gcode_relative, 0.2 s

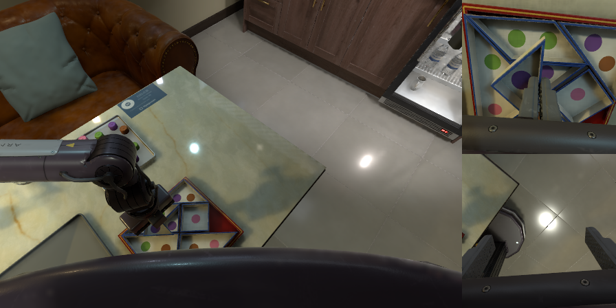R 457 -437 485, 1 0 -100, 0 -100 0, 110. L 286 188 88, 0 1 -100, 72 -69 0, 2. Base. Camera 123 -2 696, 52 -1 -86, -2 -100 0

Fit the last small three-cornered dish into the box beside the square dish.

T1 G91 G1 X0.2 Y-0.6 Z-0.2
T2 G91 G1 X6.9 Y-54.6 Z0.4 A0.0 B0.0 C0.0 S0.3
